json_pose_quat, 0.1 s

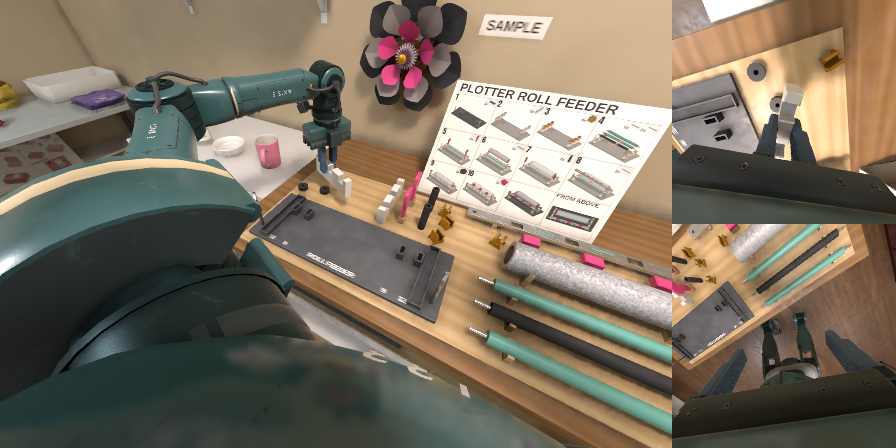R 348 -52 1237, 0 0 -100, 0 -100 0, 110. L 432 514 943, 0 1 -100, 99 -15 0, 18. Base. Head 50 45. Camera 82 62 1296, 45 54 -71, 77 -64 0
{"right": {"position": [0.348, -0.052, 1.237], "rotation": [0.000, -1.000, 0.000, 0.001], "gripper": 0.110}, "left": {"position": [0.432, 0.514, 0.943], "rotation": [0.005, -0.757, -0.654, -0.004], "gripper": 0.018}, "base": [0.000, 0.000, 0.000], "head": [0.873, 0.787]}

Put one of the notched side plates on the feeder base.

{"left": {"position": [0.384, 0.512, 0.944], "rotation": [0.009, -0.868, -0.497, -0.009], "gripper": 0.000}, "head": [0.870, 0.785]}
